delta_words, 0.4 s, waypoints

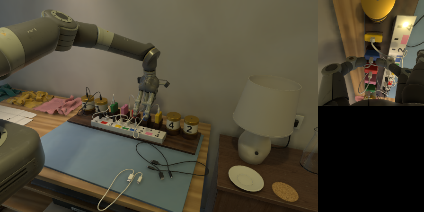R -31 468 947, 2 99 12, -34 12 -93, 23, tips 0 -24 158, 30 123 158, 0 22 160, -30 123 158. Base. Camera 627, 2 45 89, 100 -4 0

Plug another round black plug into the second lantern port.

R right 11 up 21 near 4 tipaway 0 close 1t500501500i500501498m500500500r500502499 B500500500
